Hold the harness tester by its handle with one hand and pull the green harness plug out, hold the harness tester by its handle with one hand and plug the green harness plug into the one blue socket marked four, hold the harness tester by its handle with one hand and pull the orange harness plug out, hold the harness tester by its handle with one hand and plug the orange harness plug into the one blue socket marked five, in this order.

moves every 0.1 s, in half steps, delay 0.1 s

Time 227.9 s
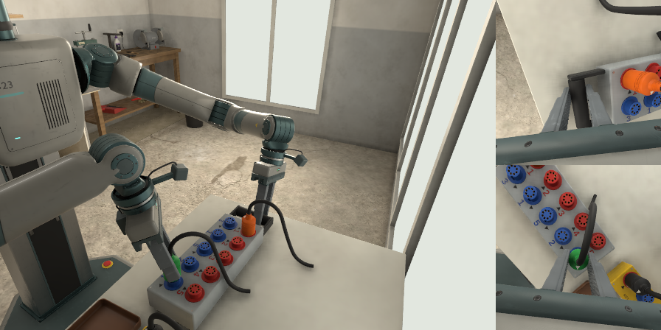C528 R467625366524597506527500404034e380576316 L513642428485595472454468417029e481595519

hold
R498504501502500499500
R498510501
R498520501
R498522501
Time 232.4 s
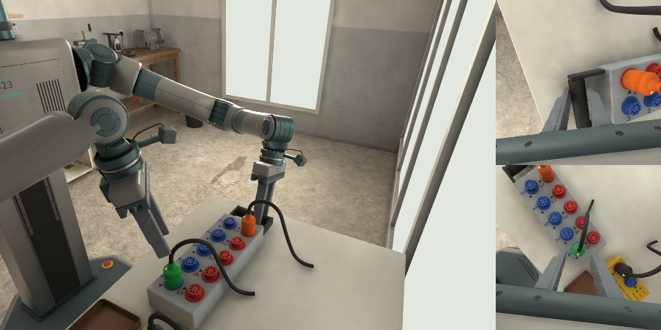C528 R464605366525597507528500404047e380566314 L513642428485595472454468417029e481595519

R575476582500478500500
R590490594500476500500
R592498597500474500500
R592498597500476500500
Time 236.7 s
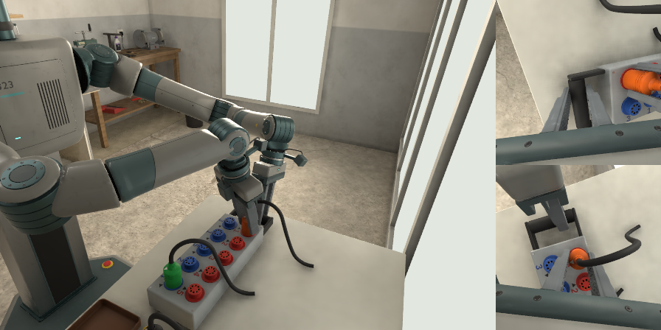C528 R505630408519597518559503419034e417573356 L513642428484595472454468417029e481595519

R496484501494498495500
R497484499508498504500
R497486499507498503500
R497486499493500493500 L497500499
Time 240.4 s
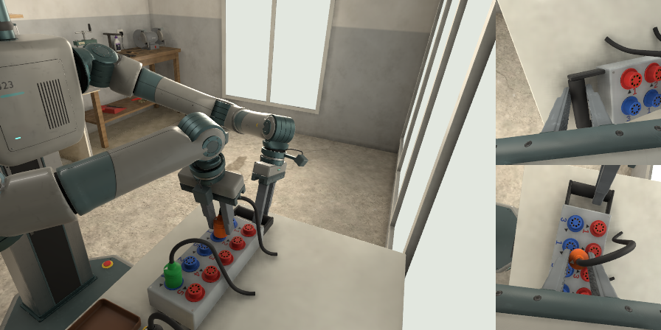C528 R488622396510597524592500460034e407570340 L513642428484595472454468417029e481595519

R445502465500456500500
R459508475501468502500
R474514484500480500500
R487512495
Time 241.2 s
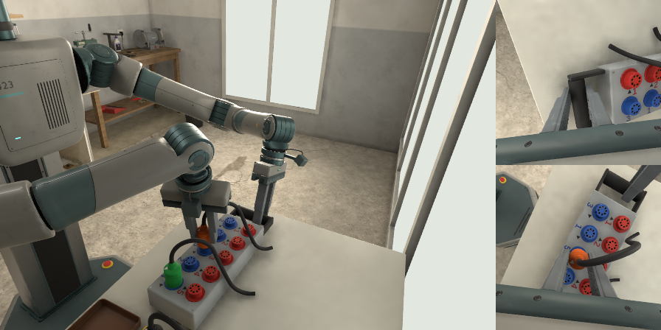C528 R479624390504597525599500484034e402571334 L513642428484595472454468417029e481595519

hold
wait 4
R497502502
R498504504
R498510504
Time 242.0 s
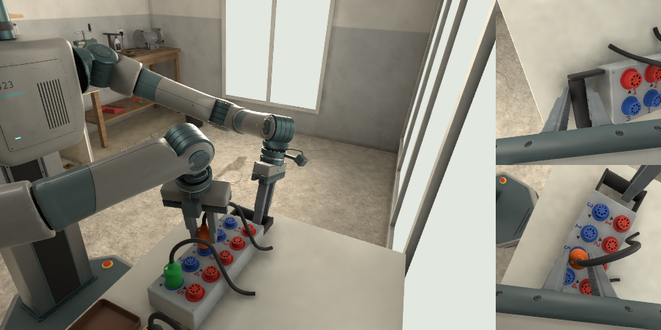C528 R479625390504597526599500484034e402572334 L513642428484595472454468417029e481595519

R498512501
R497518499
R497520499
R497516499
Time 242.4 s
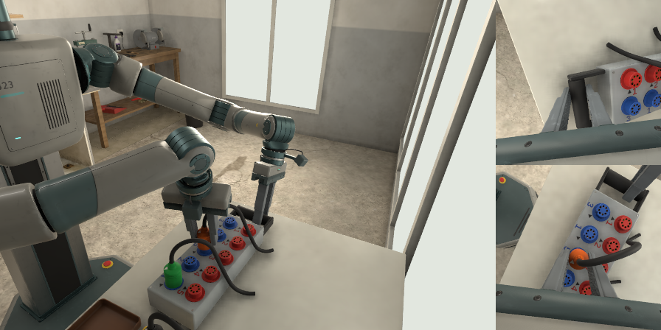C528 R480627391504597525599500484034e402573334 L513642428484595472454468417029e481595519

hold
hold
hold
R497516499
R497524499
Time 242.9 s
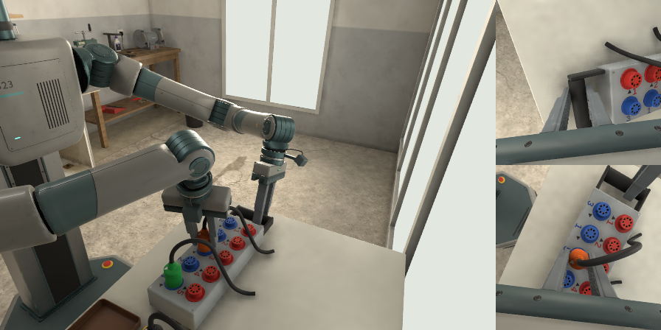C528 R480628391504597526599500484034e402573334 L513642428484595472454468417029e481595519

R497532499
R497536499
R497536499
R497532499
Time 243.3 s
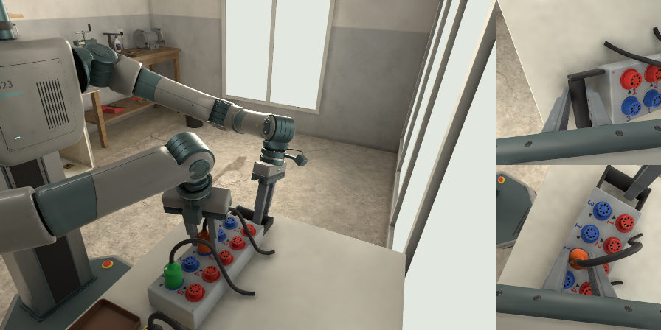C528 R480629391504596526599500484034e402574334 L513642428484595472454468417029e481595519

R497510499e502514506
R497496499
R497494499
hold
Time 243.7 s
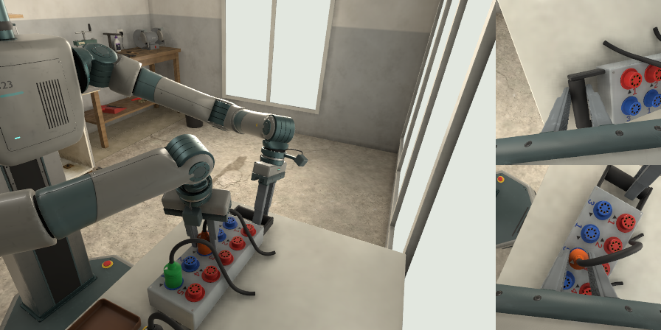C528 R480630391504596526599500484034e401575334 L513642428484595472454468417029e481595519

hold
hold
R498494501500500500513 L497498499502500499516
hold
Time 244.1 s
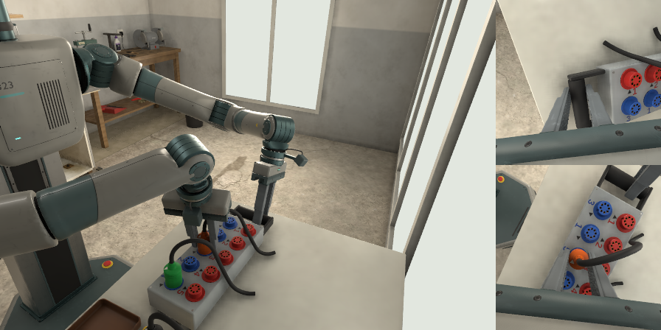C528 R480630391504596526599500484037e402575334 L513642428484595472454468417030e481595519

L497498499
hold
R495488496 L499488503
R494470492 L502472506
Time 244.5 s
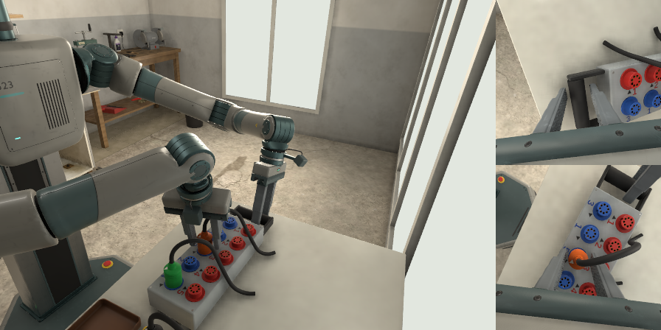C528 R480629391504596526599500484047e402575334 L513643428485595473454469417045e481595519

R494442485 L503448512
R493414478 L507422517
R494394473 L508400519
R491378470 L509386520
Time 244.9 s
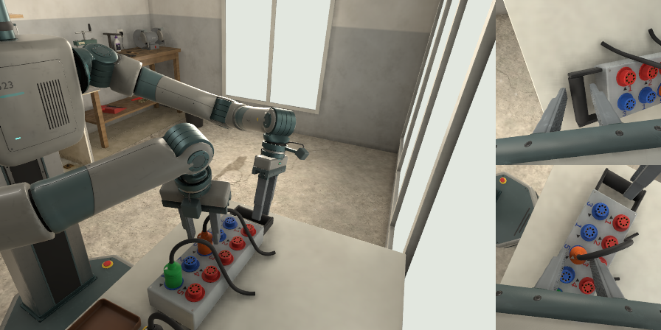C528 R479620389504597526599500484047e401569333 L514635430485595473454469417045e483590520

R492372467 L507374517
R490368468 L506370515e523420499
R491376470 L505376514e523412501
R492392474 L503394512e519414504
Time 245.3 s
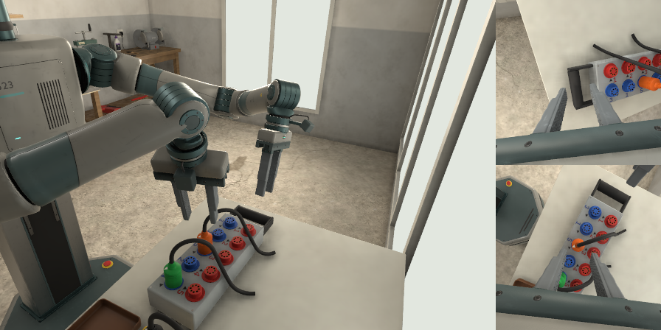C528 R479603384504596526599500484047e401560331 L515618433485595473454469417045e485583521

R494422480 L501422509e514432503
R495454489 L501454504
hold
hold
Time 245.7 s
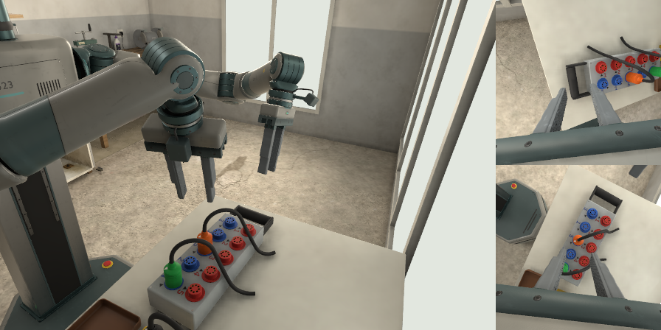C528 R478588381504596526599500484047e401551331 L516603434485595473454469417045e488570522

hold
hold
hold
hold
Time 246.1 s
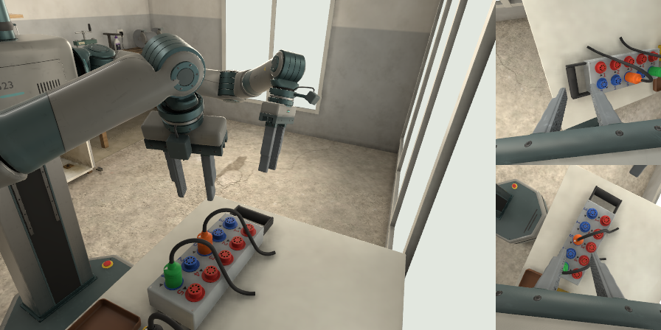C528 R478588381504596526599500484047e401551331 L516603434485595473454469417045e488570522

hold
hold
hold
hold
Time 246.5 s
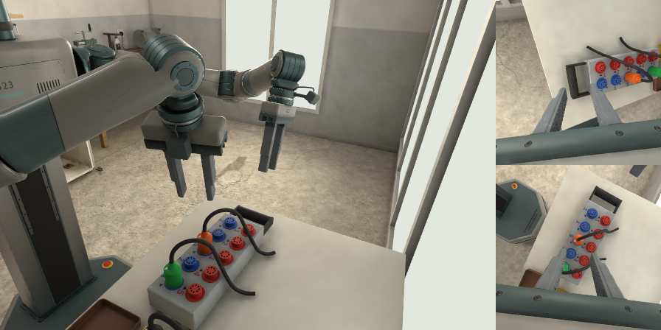C528 R478588381504597526599500484047e401551331 L516603434485595473454469417045e488570522

hold
hold
hold
hold
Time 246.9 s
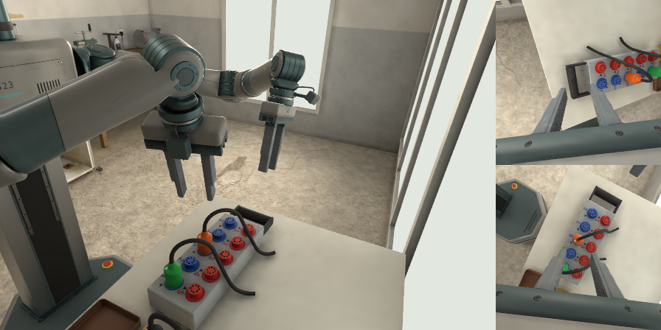C528 R478588381504597526599500484047e401551331 L516603434485595473454469417045e488570522

done
